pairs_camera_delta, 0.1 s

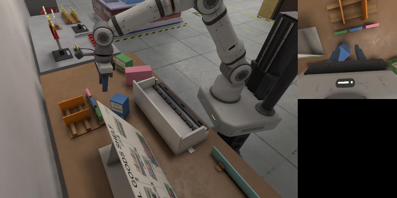R -196 -60 765, -16 76 63, -41 -64 66, 47. Base. Camera 665, 2 -72 -69

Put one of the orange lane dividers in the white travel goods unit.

position x=-49 y=+36 z=-3 rotation rx=-0.7 ry=-3.0 rz=-0.5 grip=-9 | base forward=+0 left=+0 turn_left=+0.0
